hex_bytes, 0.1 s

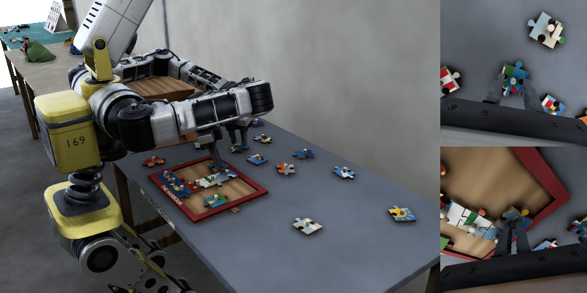R -37 645 1207, 26 97 -2, 7 0 100, 10. L 42 650 1362, 13 97 22, 86 0 -51, 34. Base. Camera 1486, -2 44 90, 100 4 0

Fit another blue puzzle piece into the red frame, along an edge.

80880081E800800800FFB7F87FF826800800800B09800800800
